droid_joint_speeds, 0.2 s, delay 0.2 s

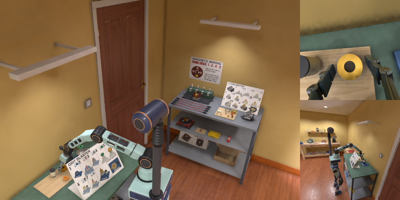R joints -4 67 -7 64 12 27 -5, 773 2 856, 39 -1 -92, -2 -100 0, 75. Torso joints 429. Base. Camera -415 1130 2307, 32 -82 -48, -93 -37 1

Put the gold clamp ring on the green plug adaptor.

[0.00, 0.00, 0.00, 0.00, 0.00, 0.00, 0.00, 0.75, 0.000, 0.000, 0.000, 0.00]
